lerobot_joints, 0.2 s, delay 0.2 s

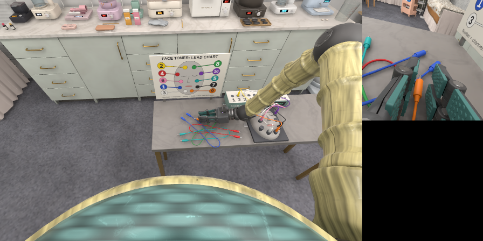R joints 100 24 13 91 70 -58 14, 729 -121 34, 15 93 -32, 99 -16 -1, 21. Torso joints 788. Base. Camera 125 0 808, 60 0 -80, 0 -100 0
{"j1.pos": 99.7, "j2.pos": 23.6, "j3.pos": 12.7, "j4.pos": 91.1, "j5.pos": 70.4, "j6.pos": -57.5, "j7.pos": 14.2, "grip.pos": 19, "t1.pos": 787.9, "forward.pos": 0.0, "left.pos": 0.0, "turn_left.pos": 0.0}

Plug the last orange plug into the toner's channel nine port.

{"j1.pos": 99.3, "j2.pos": 23.6, "j3.pos": 12.9, "j4.pos": 90.8, "j5.pos": 70.5, "j6.pos": -57.5, "j7.pos": 14.0, "grip.pos": 10, "t1.pos": 787.9, "forward.pos": 0.0, "left.pos": 0.0, "turn_left.pos": 0.0}
